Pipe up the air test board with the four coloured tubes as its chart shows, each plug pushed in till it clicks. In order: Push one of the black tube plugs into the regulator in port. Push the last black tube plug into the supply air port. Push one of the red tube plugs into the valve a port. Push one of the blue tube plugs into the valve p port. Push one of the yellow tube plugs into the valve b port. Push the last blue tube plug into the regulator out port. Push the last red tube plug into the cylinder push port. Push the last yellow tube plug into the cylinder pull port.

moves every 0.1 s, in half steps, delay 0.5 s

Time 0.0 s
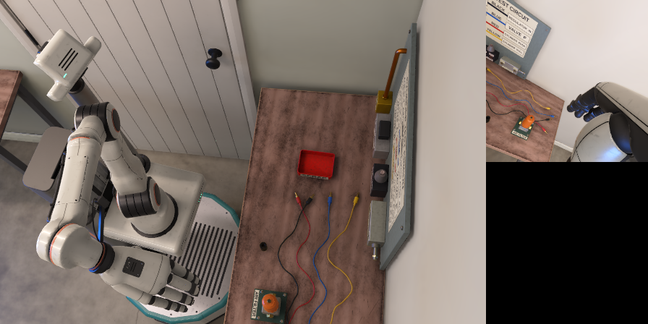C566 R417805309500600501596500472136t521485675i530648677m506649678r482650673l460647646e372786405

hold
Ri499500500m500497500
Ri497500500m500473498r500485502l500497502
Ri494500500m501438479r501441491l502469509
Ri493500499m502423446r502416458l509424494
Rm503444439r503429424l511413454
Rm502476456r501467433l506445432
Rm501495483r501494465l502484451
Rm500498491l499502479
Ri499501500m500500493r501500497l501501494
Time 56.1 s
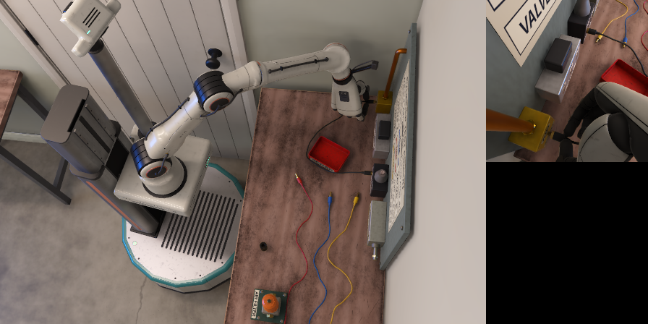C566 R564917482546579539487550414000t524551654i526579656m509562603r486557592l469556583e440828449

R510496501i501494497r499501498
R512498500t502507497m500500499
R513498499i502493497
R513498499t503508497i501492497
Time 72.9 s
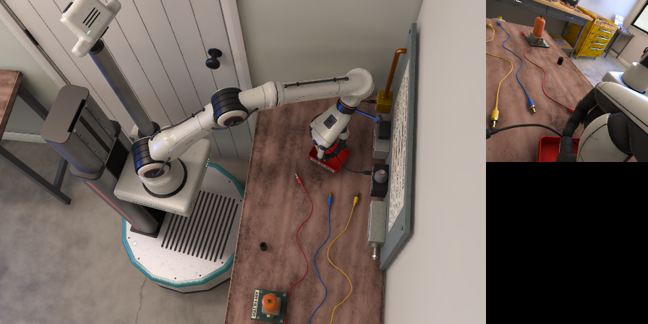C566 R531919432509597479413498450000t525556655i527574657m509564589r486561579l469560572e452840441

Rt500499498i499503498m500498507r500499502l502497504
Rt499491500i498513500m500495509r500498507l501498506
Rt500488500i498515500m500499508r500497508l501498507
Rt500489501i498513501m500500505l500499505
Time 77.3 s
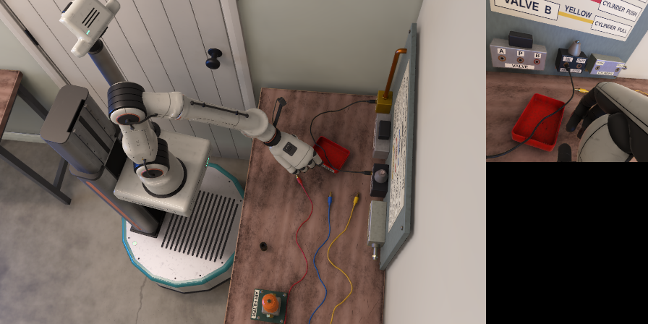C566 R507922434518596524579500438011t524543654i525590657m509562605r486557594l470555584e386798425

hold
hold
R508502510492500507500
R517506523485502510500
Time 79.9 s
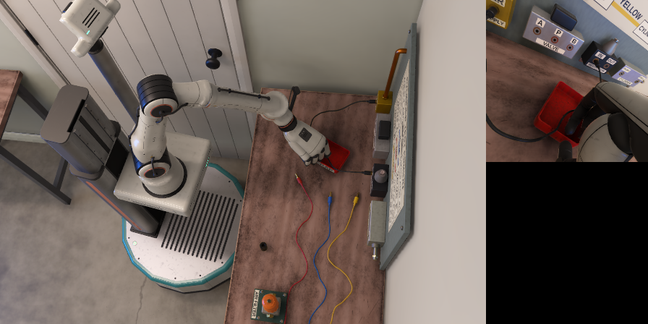C566 R512932442500600501582501443001t524549654i526582657m509562605r486557594l470555584e406802432

Rt500499500i501494499
Rt500502499i500497498m499500499r500500499
Rt501505498i501495497m500500496r500500497l500501497
Rt501508497i501494496m500499495r500500496l501501496
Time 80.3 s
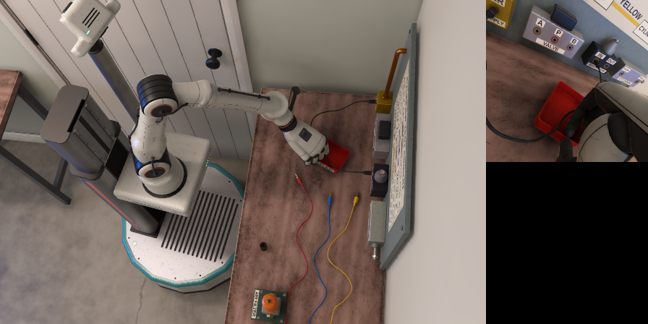C566 R512932442500600501582501443000t524553655i526577657m509562605r486557594l470555584e406802432

Rm500500495r500500496
R496498497m500500495r500500496l501501496
R493498492500494500500m500500496r500500496
R489498488500488500500m500500496r500501496l501501497
R483498482500484500500m500500496r500501496l500501497
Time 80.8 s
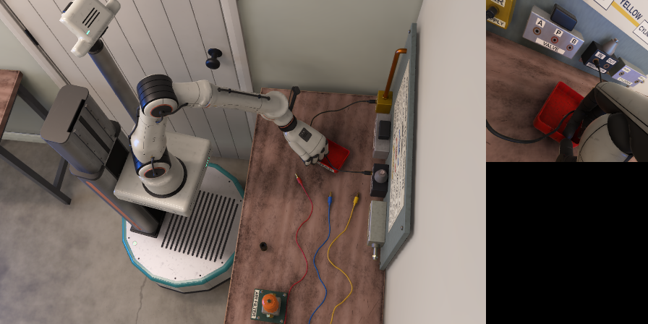C566 R512932442500600501582501443000t524554655i527573657m509562603r486557592l469556583e406802432

R481498478500480500500
R480496477500478500500m500500496r500501496l500501497
R480496477502480499500
R478498478502480499500m500501497r500501497l500501497
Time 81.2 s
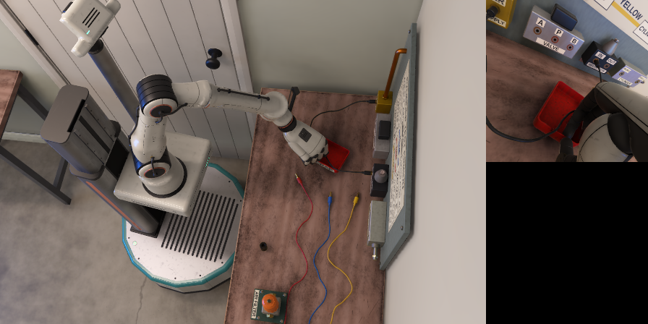C566 R512932441499600501584501446000t524554655i527573657m509562597r486557587l470557578e404802431

R478498478500480500500
R481496478500480500500m500502498r499502498
R481498478500480500500
R482500480500482500500
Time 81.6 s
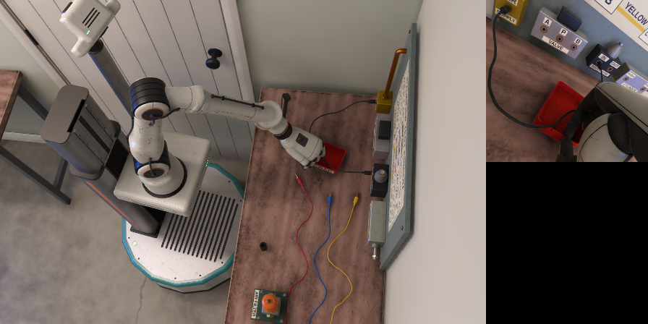C566 R508932437499600501591501459000t524554655i527573657m509562592r486558583l469558575e398800428

R485498485500486500500
hold
R498498496
R499500498
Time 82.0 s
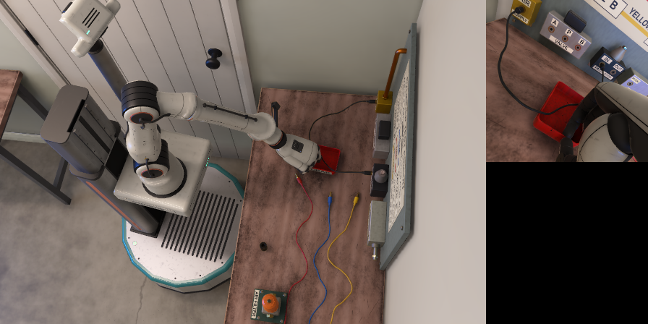C566 R504932432499600501597501474000t524554655i527573657m509564590r486560580l469559572e393799425

hold
hold
hold
hold
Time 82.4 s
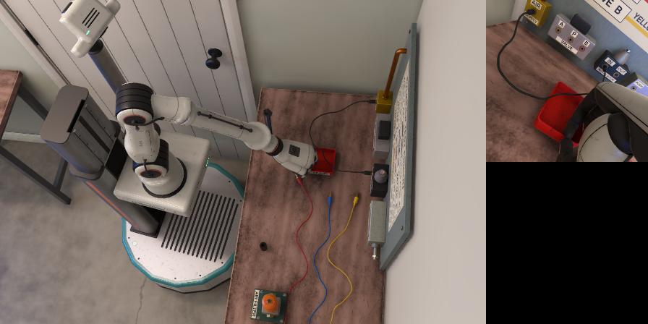C566 R501932430499600501598501482000t524554655i527573657m509564589r486560580l469559572e391798424

hold
R500500500
hold
hold
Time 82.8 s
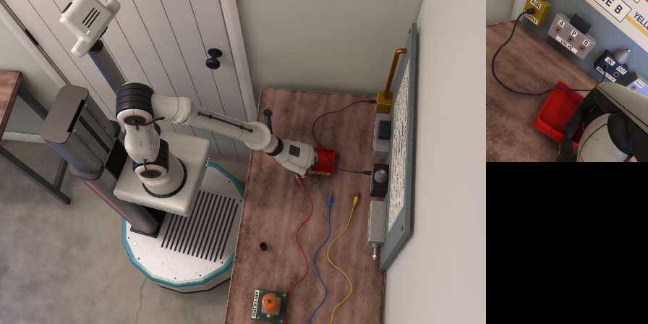C566 R501932430499600501598501482000t524554655i527573657m509564589r486560580l469559572e392798424

hold
hold
Rt501503498i501497498
Rt500499500i500499500
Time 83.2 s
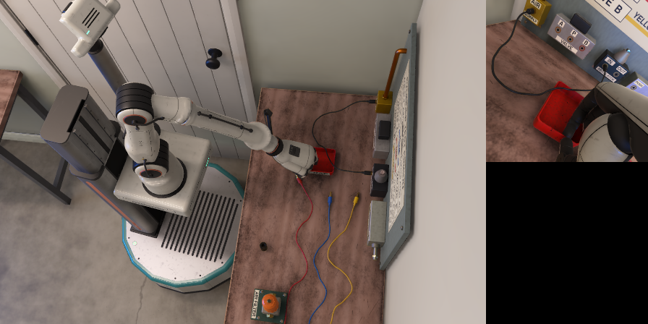C566 R501932430499600501598501482000t524554655i527573657m509564589r486560580l469559572e392798425

Ri500501500
Rt500499500i500502500
Rt500498500i500503500
Rt500497500i499503500
Rt500492500i498511500m500498506r500500504l501498504
Rt500490500i498513499m500499508r500498505l500498504
Rt500493500m499499511r500496506l501497508
Rt500498500m499500509r500498507l500499505
Rm500500503r500499506l501500505
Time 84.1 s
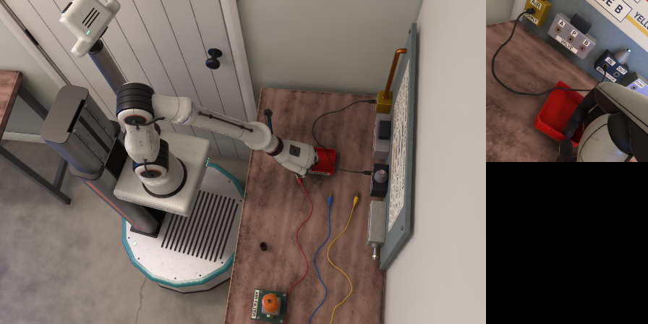C566 R502932430499600501598501482000t524550655i526577657m509564589r486560580l469559572e392798425

Rm500500503r500501505l501500502
R499492498m500500503r500500503l501500502
R499480498r500500503l500500502
R498474496501498502500m500500502l500500502
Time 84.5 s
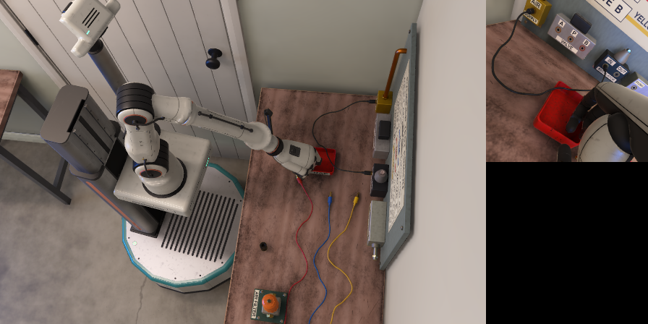C566 R502932430499600501598501482012t524542655i525590656m509562601r486557587l469556580e392798425

R498478496500496504500l500499502
R499482494499494507500m500500501
R501482490500492509500
R502484483501488513500l501500500
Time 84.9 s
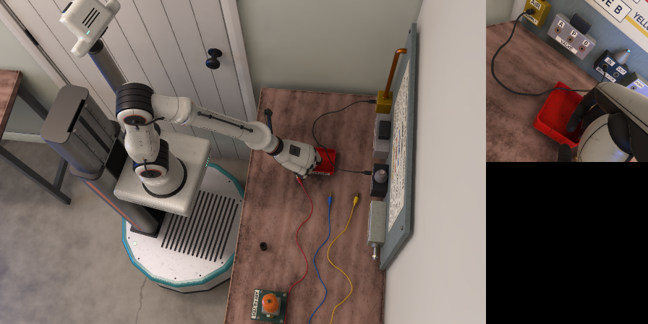C566 R502930430499600501598501482011t524543655i525590656m509562604r486557592l470556583e390798424

R501488477501486518500
R504492470502482517500
R504492461504480516500
R504496457509480513500
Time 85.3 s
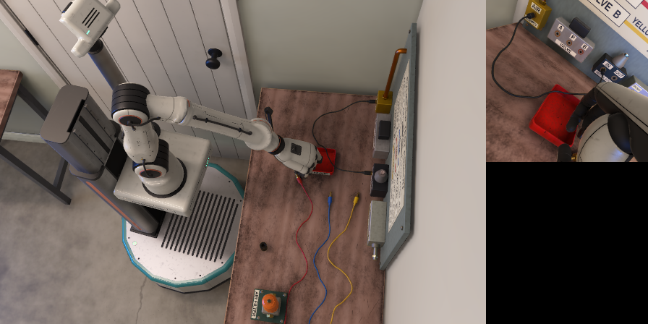C566 R502926428495600501599505486011t524543655i525590656m509562605r486557594l469555584e389798424

R505498456514480508500
R504500457520482503500
R502500458526484497500
R500502459529486495500
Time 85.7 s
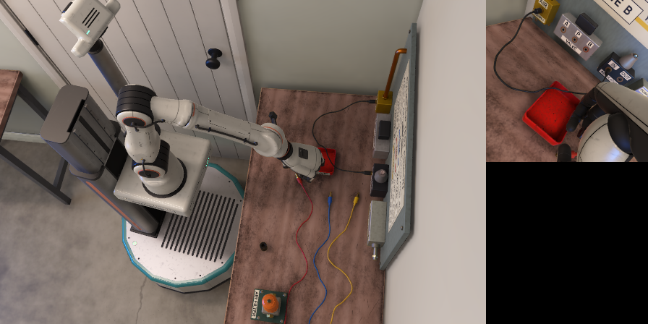C566 R502924422482598501598518499011t524543655i525590656m509562605r486557594l470556584e394799422

R502502462532488492500
R502504467532490492500
R500506470532490492500
R499508478530490492500
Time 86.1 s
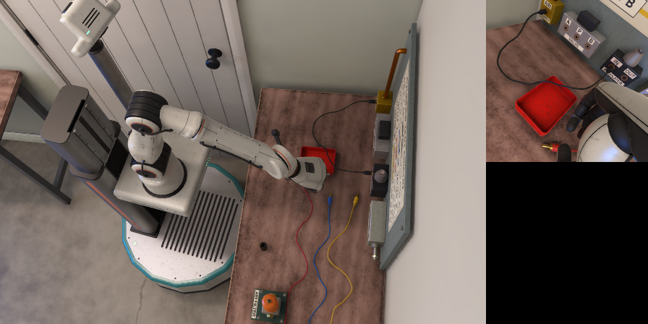C566 R503924414478597513597520515011t524543655i525590656m509562605r486557594l470556584e401801417

R499510482527492494500
R499512489519494497500
R497514495513496499500
R497510499509496500500
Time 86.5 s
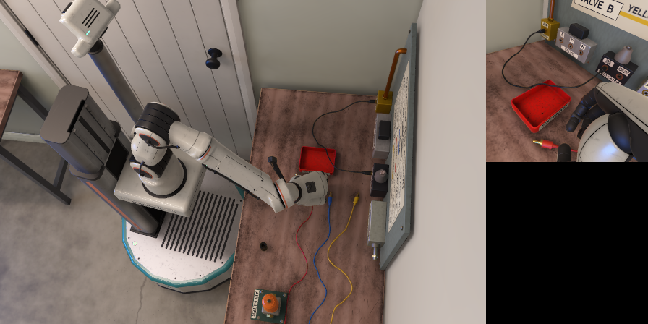C566 R504925408481592534596509527011t524543655i525590656m509562605r486557594l470556584e409804408

hold
hold
hold
hold
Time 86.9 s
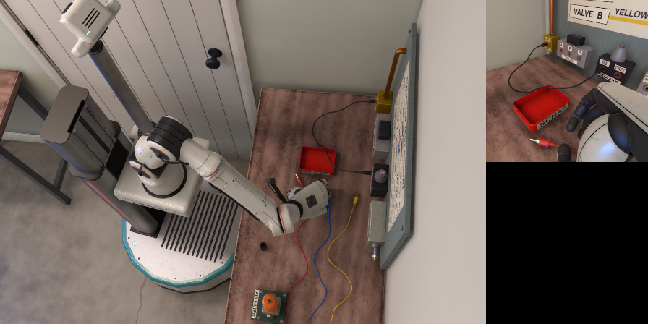C566 R504927406482586547594502533011t524543655i525590656m509562605r486557594l470556584e416809401

hold
R498500501
hold
hold
hold
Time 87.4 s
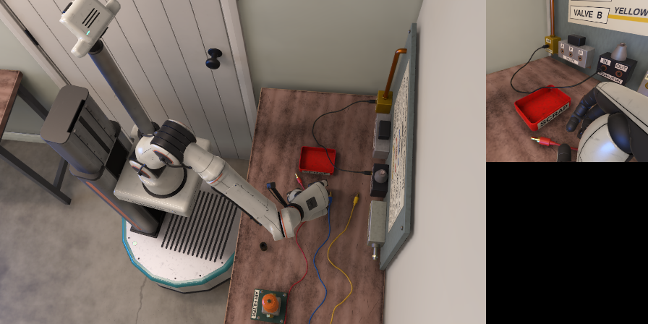C566 R504928406482586548594501534011t524543655i525590656m509562605r486557594l470556584e417810400

R493502513500504500500
R488506525500510500500
R484512534500514500500
R483516535499514498500
R485520531499510498500
R488522525500508500500
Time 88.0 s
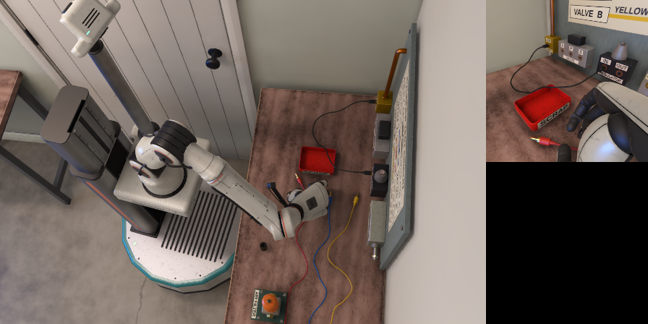C566 R504928407482586549595501533011t524543655i525590656m509562605r486557594l470556584e416809401

R493522516
R497518506
R498510501
hold
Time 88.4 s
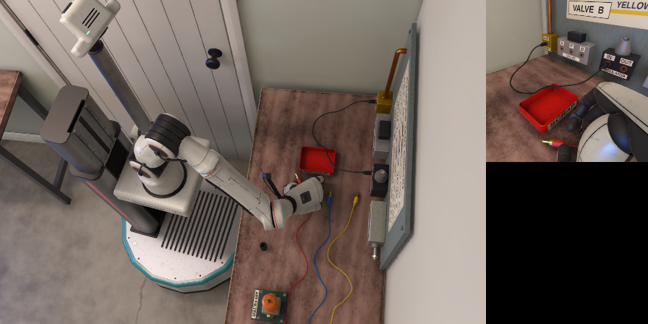C566 R501933415487586550597501523011t524543655i525590656m509562605r486557594l470556584e413807405

hold
hold
hold
hold
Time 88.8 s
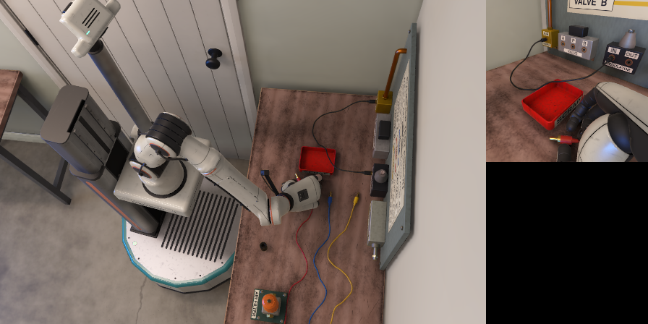C566 R500936416488586550598501522011t524543655i525590656m509562605r486557594l470556584e414807405

R497496499
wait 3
R500498500
R500496500
R498496501
hold
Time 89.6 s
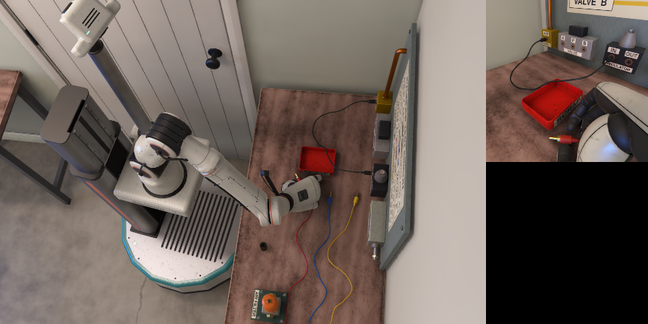C566 R500936416488586550598501522011t524543655i525590656m509562605r486557594l470556584e414807405

hold
hold
Rt500505500i500495500
hold
Ri501495500
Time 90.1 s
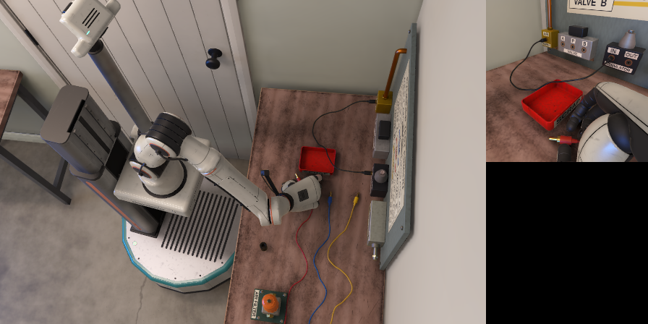C566 R500935416488586550598501522011t524543655i525590656m509562605r486557594l470556584e414807405

Rt500503500i501495500
Ri501495500
Rt500502500i500495500
Rt500503500i500495500
Rt500504500i500495500
Rt500504500i500498500
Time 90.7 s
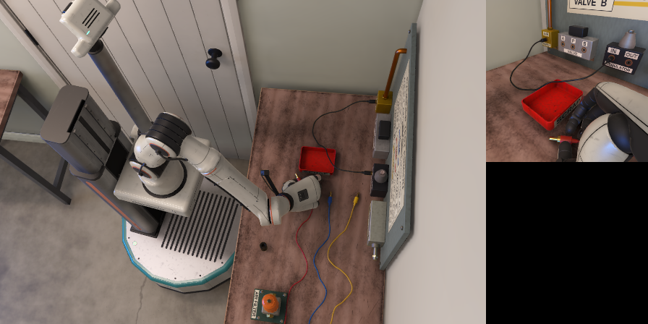C566 R500935416488586550598501522004t524548655i525586657m509562605r486557594l470556584e414807405

Rt501503498i501496498
Rt501511494i502489493m500500496r500501496l500501497
Rt503517490i504482489r500500496l501500496
R500488500500500496500t502519489i504481488m500500495r500500496l501501496
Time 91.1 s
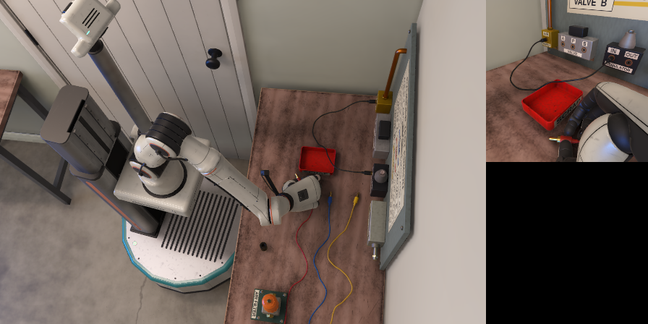C566 R500935416488586550598501522000t524550655i526580657m509562605r486557594l470556584e414807405

R502468499498500492500t501516492i503484491m500500495r500500496l501501496
R505448497494500489500t500512494i502488494r500500496
R514434492492500486500t500509495i502490495m500500496r500501496l500501497
R528422489493500488500t500510495m500500496r500501496l500501497
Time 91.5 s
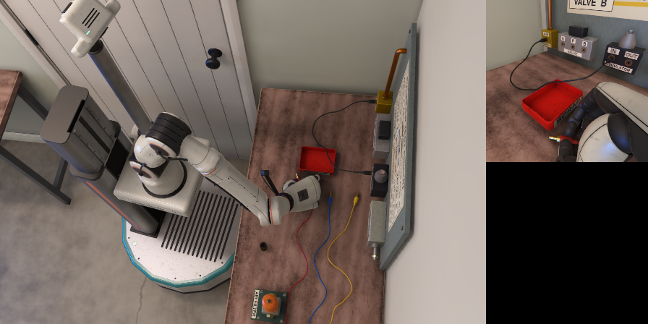C566 R500935416488586550598501522000t525552655i526579657m509562602r486557591l470556582e414807405

R540416485496504493500m500500496r500501496l500501497
R550412484501510502500m500500496r500501496l500501497
R557414482505514513500m500500496r499501497l500501497
R559422483506520519500t501513494i503488493m500501497r499501497
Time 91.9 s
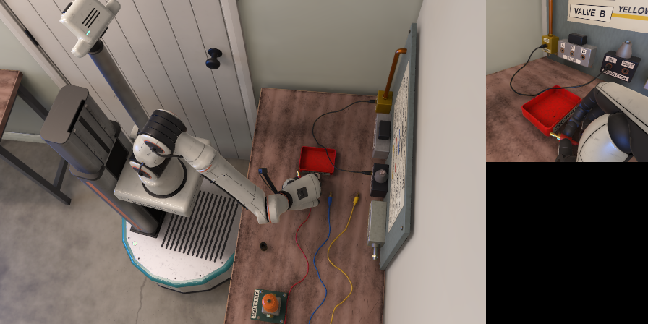C566 R502928415493588547598496522000t525552655i526579657m509562597r486557587l470557578e407804408

R560428485508524523500t501515493i503486492m500502498r499502498
R555438492506526524500t501516492i503484491m500502498
R548450496504528523500t501518490i502482489r500502499
R539454501505528522500t502520489i502480488
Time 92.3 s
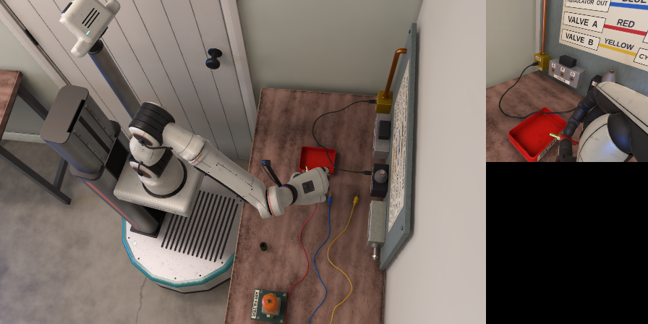C566 R512909412498589546598494517000t525551655i526579657m509562592r486558582l469559574e404802411

R532462505504530520500
R528468510502530520500
R524474514502530520500
R519478517502530520500
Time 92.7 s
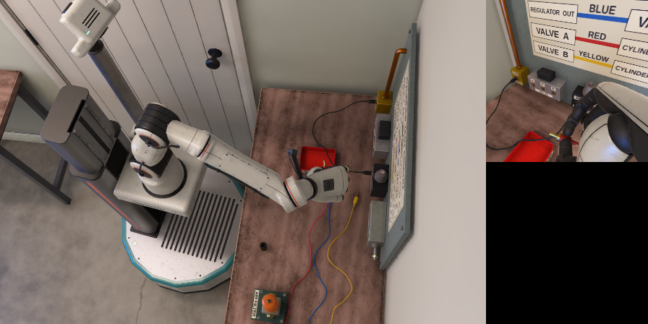C566 R525895409491585552599512499000t525552655i529579657m509564589r486560580l469559573e409804411

R513480520499532519500
R509484525498532517500
R503488530498532517500
R501492534498532517500
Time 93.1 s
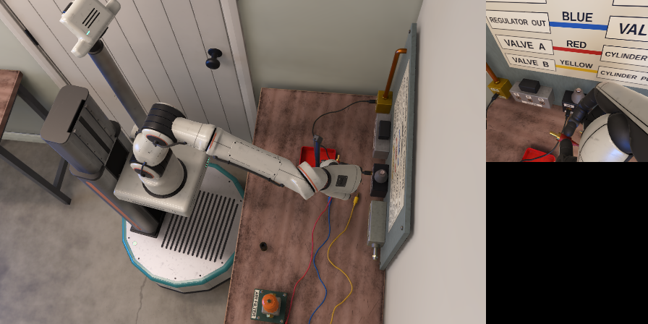C566 R533886411489581557592530475000t524552655i526579657m509564589r486561579l469559572e412805412

R498494538497532515500
R493500541496532514500
R488504545494534515500
R488506548493534513500
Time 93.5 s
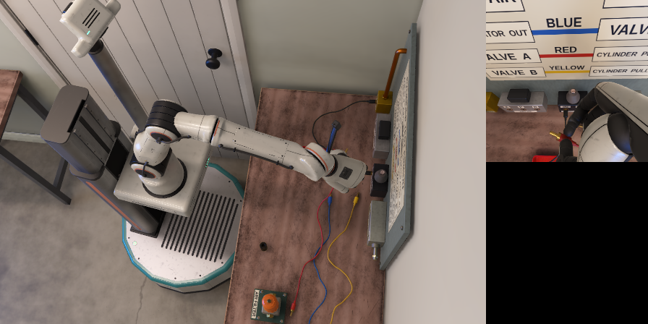C566 R536884416491580559580541456000t524552655i526579657m509564589r486561579l469559572e412805415

R487510551491532509500
R484516554490532508500
R485520559490534508500
R487524560489534504500
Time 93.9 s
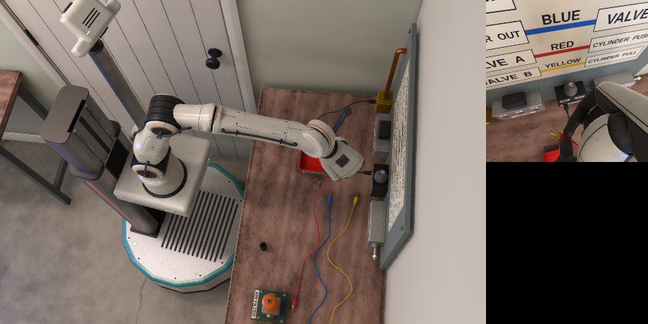C566 R536883425497581558561548437000t524552655i526579657m509564589r486561579l469559572e411804420

R489530559485534502500
R493536558484532500500
R498542558485532497500
R505550554484532493500
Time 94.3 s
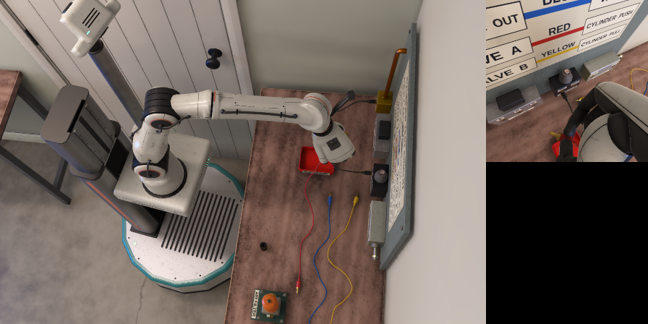C566 R533887437507586551536546419000t524552655i526579657m509564589r486561579l469559572e409803425

R512554551484530488500
R522554545485528485500
R529554536487528484500
R535552526490522485500
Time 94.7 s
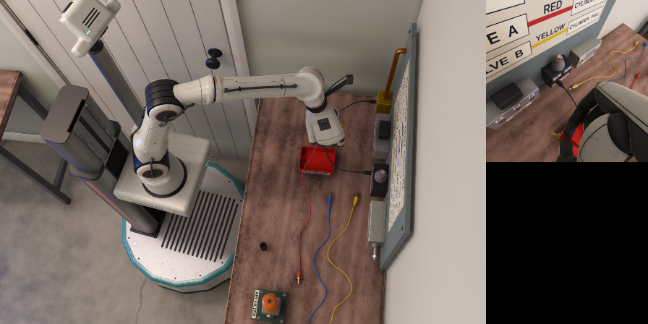C566 R533896450520591537513535407000t524552655i526579657m509564589r486561579l469559572e412805432

R542544518494514489500
R543534508496510493500
R538522499500506496500
R526510497
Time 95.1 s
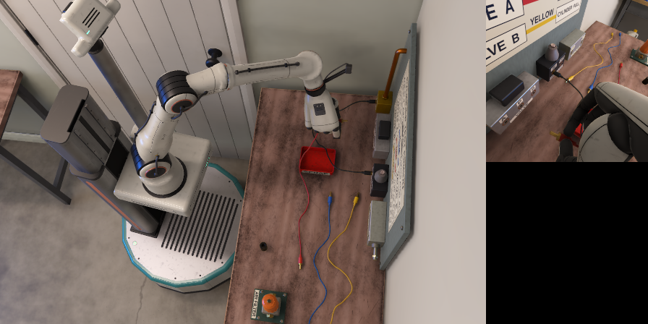C566 R538906458533592522497524403000t524552655i526579657m509564589r486561579l469559572e422811442

hold
Rt504518491i504482489
Rt503514493i503486491m500500499r499501499l500501499
R497498499t502509495i502490494r499502498
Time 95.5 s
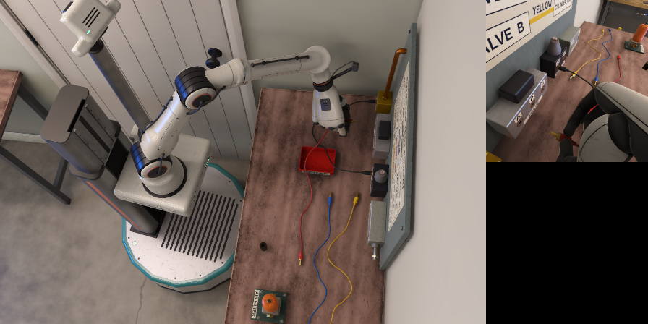C566 R547916461541590513488519403000t524552655i526579657m509564589r486561579l469559572e432820447

R508498498501500502500r500501499
R524496494501498506500t502509496
R535496492502496508500m500500501l501499500
R535496492502496508500t502510495
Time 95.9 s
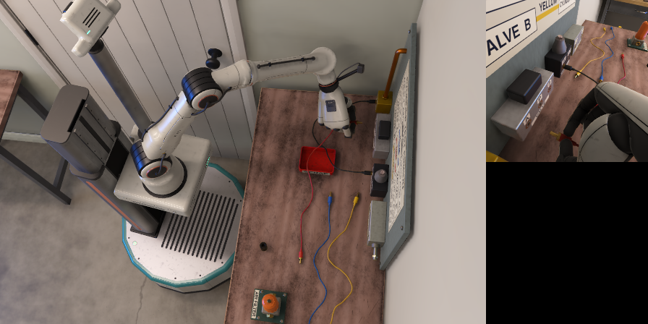C566 R550917461542590513488520403000t524552655i526579657m509564588r486561579l469559572e432820447

R528496493501498506500t502513494i502488493l501499501
R520496496t503515493i503486492
R512496498t503514493i503487492
R510496497t502512494i502489493
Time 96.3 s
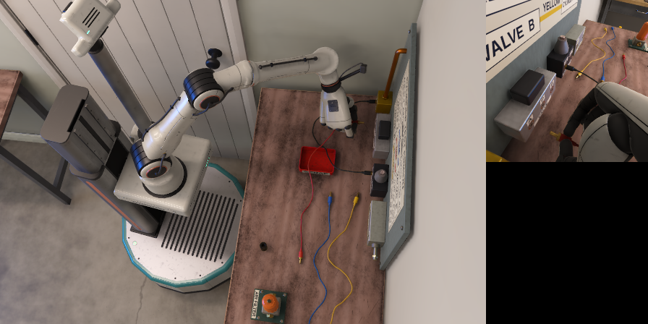C566 R554917460539591514488520403000t524551655i526578657m509564588r486562578l468560571e437824447

R507496496t501509496i501491495
R505500497
R505498497t502509496
hold
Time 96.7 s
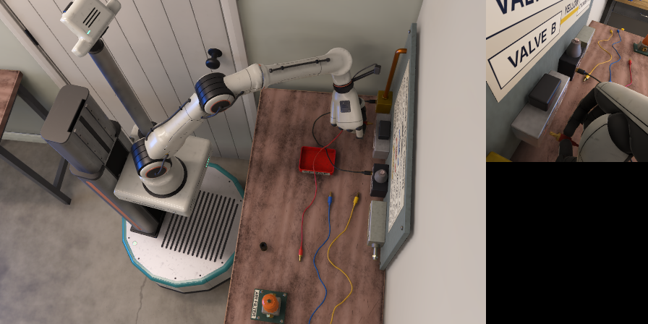C566 R559917460535593515488520403000t525551655i526578657m509564589r486562579l469559572e442829448

hold
Rt502512494i502489493r499500500
Rt502511495i502489494
Ri502490494
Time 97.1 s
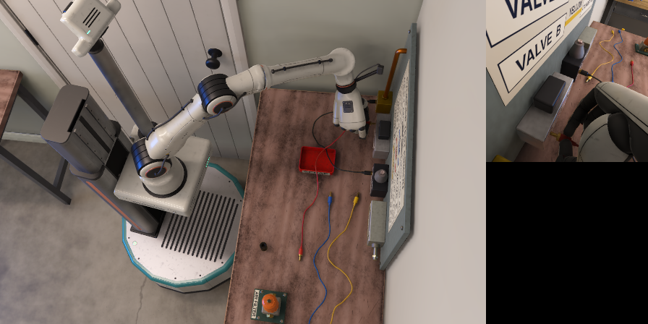C566 R562917459535592515488520403000t524551655i526578657m509564589r486562579l469559572e443831448

Rt502512494i502488493
Rt503515492i503486491
R504496498t503517491i503484490
R511496499t503519490i504482489
